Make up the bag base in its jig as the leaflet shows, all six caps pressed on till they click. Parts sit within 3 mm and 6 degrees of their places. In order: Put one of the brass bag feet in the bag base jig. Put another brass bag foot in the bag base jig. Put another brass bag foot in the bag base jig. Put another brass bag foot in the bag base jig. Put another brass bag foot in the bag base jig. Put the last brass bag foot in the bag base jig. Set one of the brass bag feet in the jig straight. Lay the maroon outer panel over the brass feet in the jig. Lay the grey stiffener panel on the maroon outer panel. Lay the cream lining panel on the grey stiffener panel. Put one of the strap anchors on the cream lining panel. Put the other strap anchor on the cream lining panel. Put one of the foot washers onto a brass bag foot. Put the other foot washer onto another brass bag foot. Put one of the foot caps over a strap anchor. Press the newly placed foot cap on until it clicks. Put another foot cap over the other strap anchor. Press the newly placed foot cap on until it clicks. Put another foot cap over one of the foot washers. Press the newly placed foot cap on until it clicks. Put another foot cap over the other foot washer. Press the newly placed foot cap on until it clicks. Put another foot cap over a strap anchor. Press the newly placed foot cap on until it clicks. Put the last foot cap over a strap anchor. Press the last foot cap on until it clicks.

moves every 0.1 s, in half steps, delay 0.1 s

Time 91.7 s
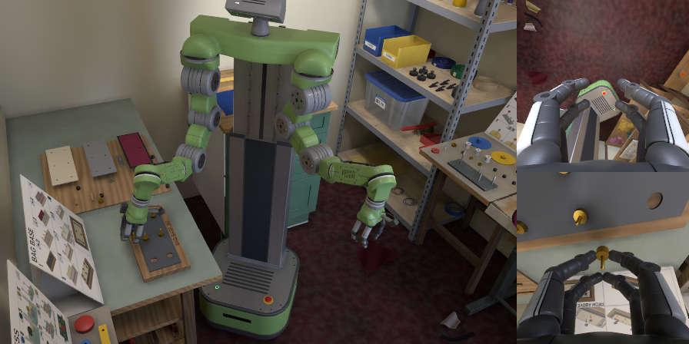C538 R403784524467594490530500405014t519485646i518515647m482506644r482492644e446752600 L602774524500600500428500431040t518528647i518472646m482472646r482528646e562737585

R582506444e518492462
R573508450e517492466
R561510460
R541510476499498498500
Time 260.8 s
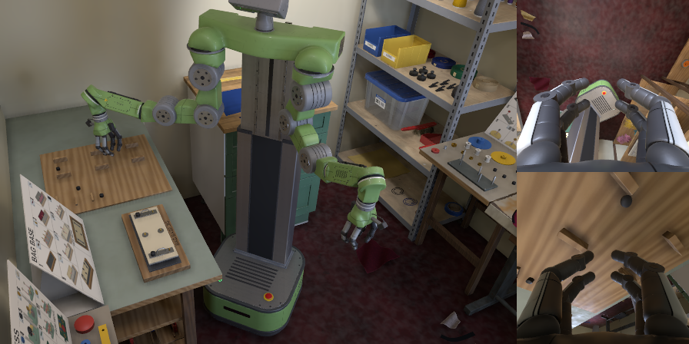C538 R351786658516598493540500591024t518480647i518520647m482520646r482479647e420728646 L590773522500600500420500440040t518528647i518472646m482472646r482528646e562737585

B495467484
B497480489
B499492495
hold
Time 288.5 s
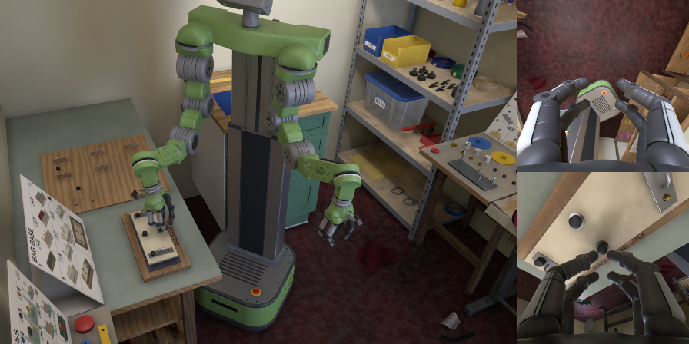C538 R429783542517598496524500597010t518488647i518513647m482514646r482487647e438743616 L576774524500600500417500444040t518528647i518472646m482472646r482528646e546737591

Rt500505500i500495500m500495500r500505500
Rt500505500i500495500m500495500r500505500
Ri500495500m500495500r500505500
Rt500502499i500496499m500497499r500503499
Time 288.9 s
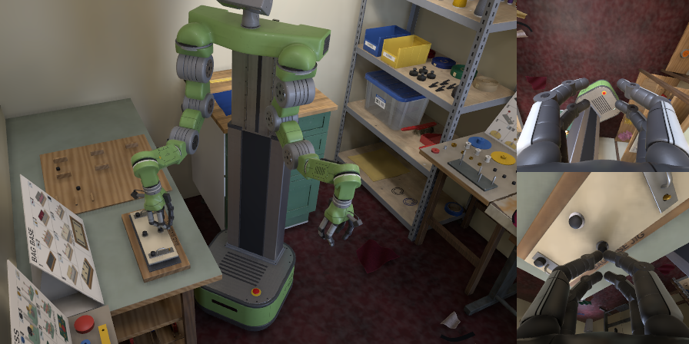C538 R429783542517598496524500597000t518494647i518508647m482508647r482492647e438743616 L576774524500600500417500444040t518528647i518472646m482472646r482528646e546737591

R499506502t500503499i500495498m500497499r500503499
R499514502r500504499
R499520502m500497499r500503499
R501522504
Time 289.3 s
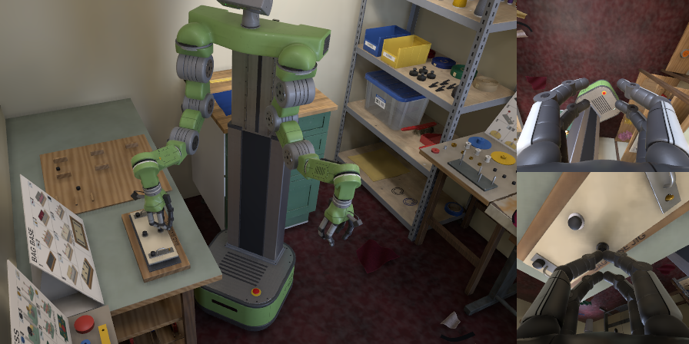C538 R429785542517598496525500597000t518494647i518507647m482507647r482494647e438744616 L576774524500600500417500444040t518528647i518472646m482472646r482528646e546737591

R501524504
hold
R499516502
R499506502
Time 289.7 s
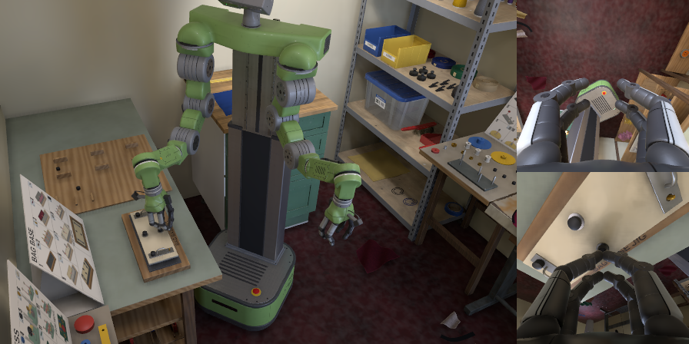C538 R429785542516599495525501597000t518494647i518507646m482507647r482494647e439744616 L576773525500600499417499444040t518528647i518472646m482472646r482528646e546737590

R499496502
R499488502
R501488504t500499499i500500499m500501499r500499499
Rt500491500i500507500m500508500r500492500
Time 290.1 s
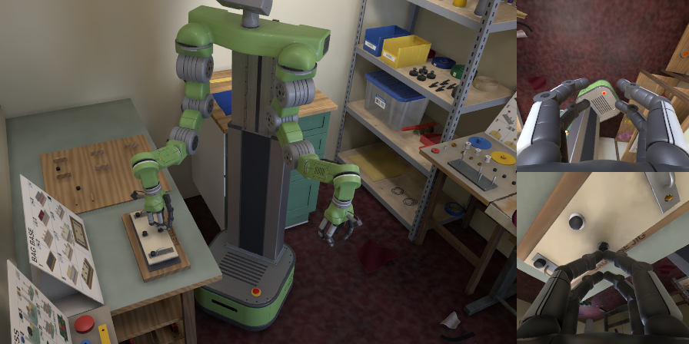C538 R428784542517598496525500597000t518494647i518507647m482507647r482494647e438743616 L575774524500600500417500444040t518528647i518472646m482472646r482528646e546737590

R501496504t500487500i500512500m500512500r500487500
Rt500488500i500512500m500511500r500488500
hold
hold
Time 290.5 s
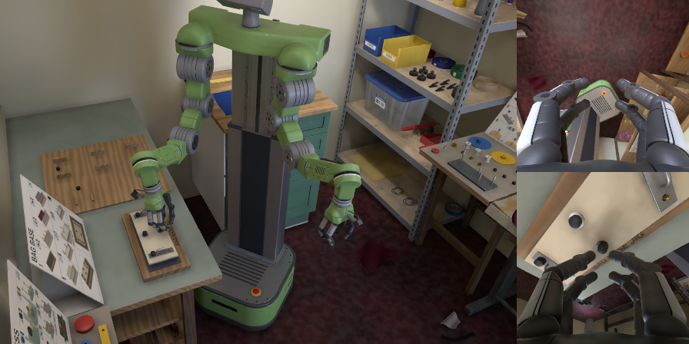C538 R429783542517598496524500597021t518481647i518518647m482518646r482482647e438743616 L576774524500600500417500444040t518528647i518472646m482472646r482528646e546737591

Ri500501500
R501502502
R501516504
R503530503
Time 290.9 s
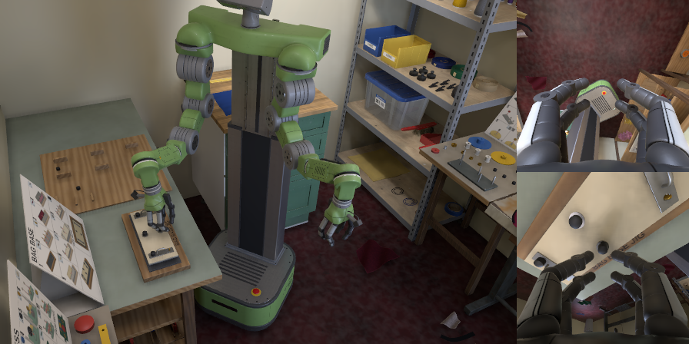C538 R429784542517598496524500597024t518480647i518520647m482520646r482480647e438743616 L576774524500600500417500444040t518528647i518472646m482472646r482528646e546737591

R501524502
hold
hold
Rt500503500i500497500m500498500r500503500
Rt500505500i500495500m500495500r500505500
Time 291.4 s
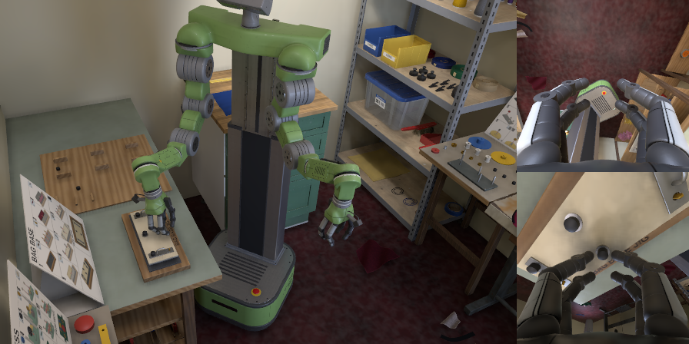C538 R429788542517598496525500597024t518480647i518520647m482520646r482480647e439745617 L575774524500600500417500444040t518528647i518472646m482472646r482528646e546737591

Rt500505500i500495500
Rt500504500i500496500m500495500r500504500
Rt500502499i500497499m500498499r500503499
hold
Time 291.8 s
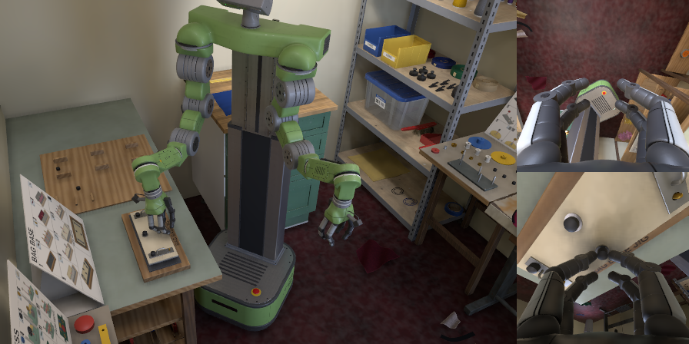C538 R429788542517598496524500597014t518485647i518515647m482514646r482485647e439745617 L576774524500600500417500444040t518528647i518472646m482472646r482528646e546737591

Rt500502499i500497499m500499499r500502499
R501494502m500499500
R501490502
hold
hold
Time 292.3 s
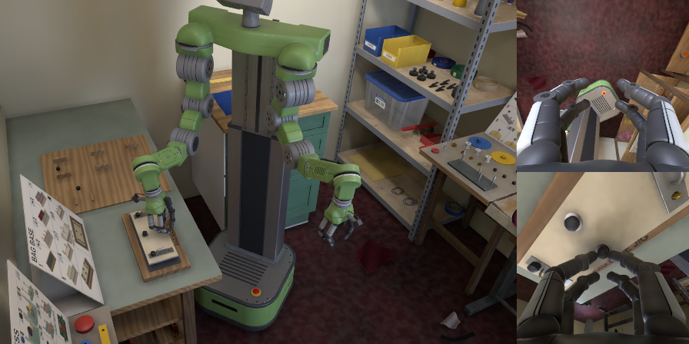C538 R429787542517598496524500597013t518486646i518515646m482513646r482487646e439745617 L576774524500600500417500444040t518528647i518472646m482472646r482528646e546737591

R499498502
hold
Rt500501500
Ri500499500
Rt500499500i500501500m500501500r500499500
Rt500498500i500502500m500502500r500498500
Rt500497500i500503500m500503500r500497500
Rt500497500i500503500m500503500r500497500
Rt500496500i500504500m500504501r500496501
Rm500504501r500496501
hold
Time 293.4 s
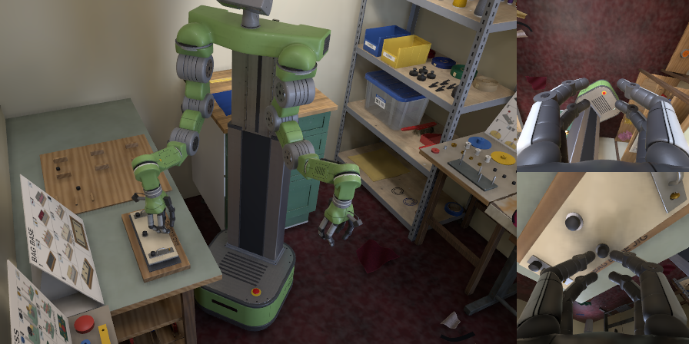C538 R429787542517598496524500597021t518481646i518518646m482517646r482483646e439745617 L576774524500600500417500444040t518528647i518472646m482472646r482528646e546737591

Rm500502500r500498500
hold
R501488502r500499500
R497478505t500499500i500501500m500501500r500499500
R482476516
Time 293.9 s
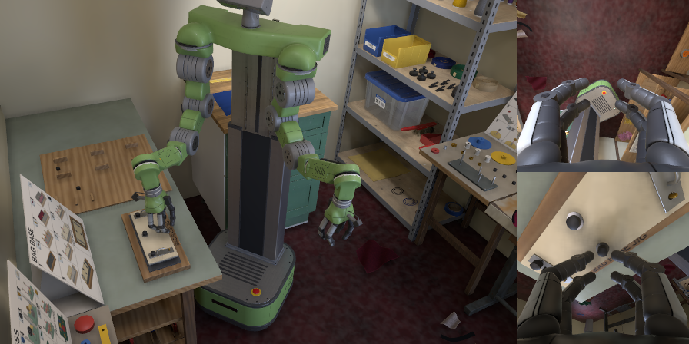C538 R429785542517598496525500597023t518480646i518520647m482520646r482481646e439744617 L576774524500600500417500444040t518528647i518472646m482472646r482528646e546737591

R463476529500498500500
R439478542500496500500
R422484553500496500500
R414490562500496500500
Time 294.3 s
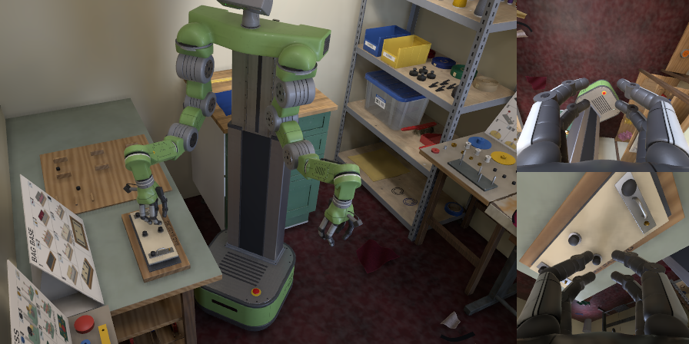C538 R420781549517598496523500597025t518479646i518521647m482520646r482480646e437742619 L576774524500600500417500444040t518528647i518472646m482472646r482528646e546737591

R412494562500496500500
R412498562502496499500
R412498562502496501500
R412498562501496502500
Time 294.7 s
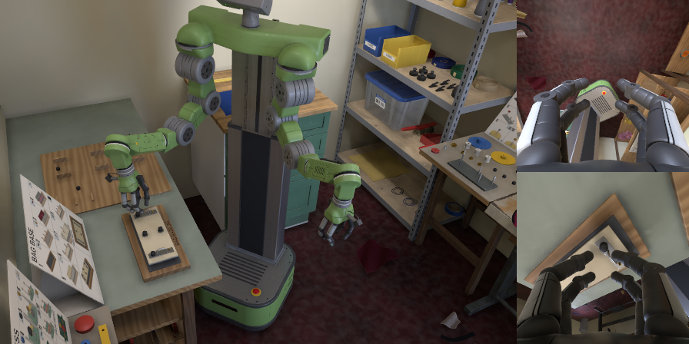C538 R401780562518598496520500598025t518479646i518521647m482520646r482480646e432738625 L575774524500600500417500444040t518528647i518472646m482472646r482528646e546737591

R412500562501496502500
R410500563501496502500
R410498563502496501500
R412498562501496502500
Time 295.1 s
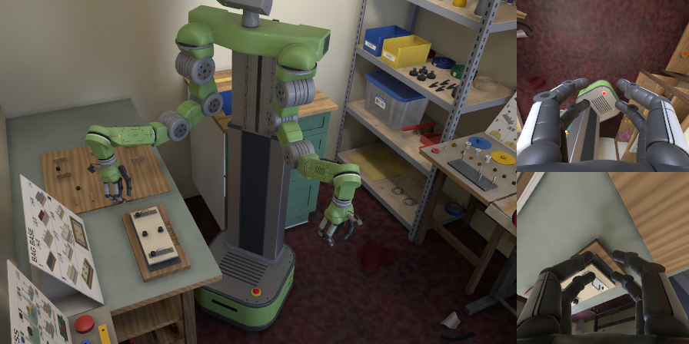C538 R382780575518598496517500598025t518479646i518521647m482520646r482480646e427735628 L575774524500600500417500444040t518528647i518472646m482472646r482528646e546737591

R412500562501496502500
R412500562501496502500
R412500562501496502500
R412502562501496502500
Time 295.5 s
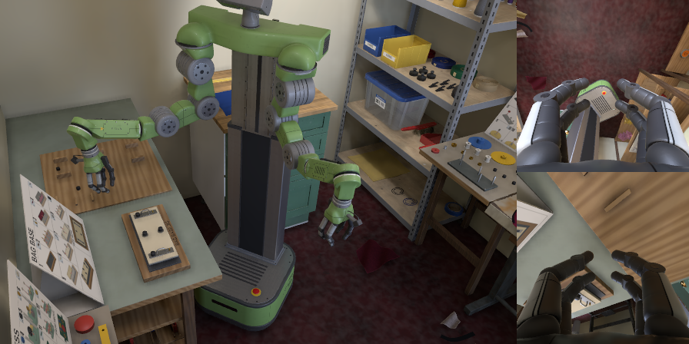C538 R363780588518598497514500599025t518479646i518521647m482520646r482480646e418731630 L575774524500600500417500444040t518528647i518472646m482472646r482528646e546737591

R414506562
R413512560501498502500
R417518559501496502500
R427524552
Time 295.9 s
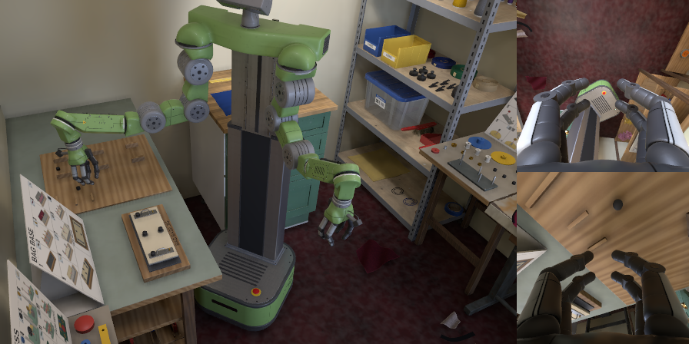C538 R345782601518598498512500599025t518479646i518521647m482520646r482480646e406728631 L575773524500600500417500444040t518528647i518472646m482472646r482528646e546737591

R442528539
R465526524
R485522513
R497512503
